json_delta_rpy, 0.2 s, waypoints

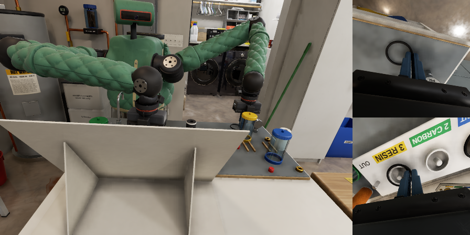R 660 330 969, 0 0 -100, -9 100 0, 5. L 303 662 925, 0 0 -100, -26 97 0, 5. Base. Camera 1135 521 1314, -88 -19 -43, -24 97 6

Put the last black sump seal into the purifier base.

{"right": {"position": {"x": 0.0, "y": 0.2, "z": -0.7}, "rotation": {"roll": -0.1, "pitch": 0.1, "yaw": -0.5}, "grip": 0.18}, "left": {"position": {"x": 0.0, "y": 0.0, "z": 0.1}, "rotation": {"roll": 0.1, "pitch": -0.1, "yaw": 0.0}, "grip": 0.00}}
